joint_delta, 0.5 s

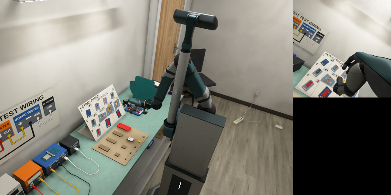R joints -96 30 137 -60 12, -22 525 288, -19 56 -80, 8 82 56, 16, tips 17 25 107, 17 69 108, 6 43 74. Torso joints 790. Base. Camera -1012 -59 1150, 77 33 -55, 45 -89 9

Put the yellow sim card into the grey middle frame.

R503558519546494501t500500500i500500500m500500500 B500500500
